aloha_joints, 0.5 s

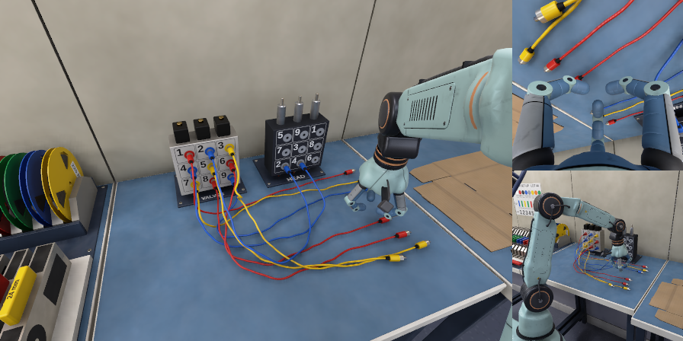R joints 27 1 106 3 55 -52, 389 -200 53, 8 -10 -99, 91 41 4, 27, tips 0 -21 133, 18 11 132, -18 11 132. Torso joints 107. Base. Head -18 38. Camera 76 183 488, 75 -24 -62, -31 -95 0
[0.475, 0.009, 1.852, 0.060, 0.968, -0.907, 0.19, 0.000, -0.021, 0.133, 0.018, 0.011, 0.132, -0.018, 0.011, 0.132, 0.107, 0.000, 0.000, 0.000, -0.313, 0.664]

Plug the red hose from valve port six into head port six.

[0.527, 0.069, 1.872, 0.081, 0.990, -0.791, 0.19, 0.000, -0.022, 0.133, 0.018, 0.011, 0.132, -0.018, 0.011, 0.132, 0.107, 0.000, 0.000, 0.000, -0.313, 0.664]
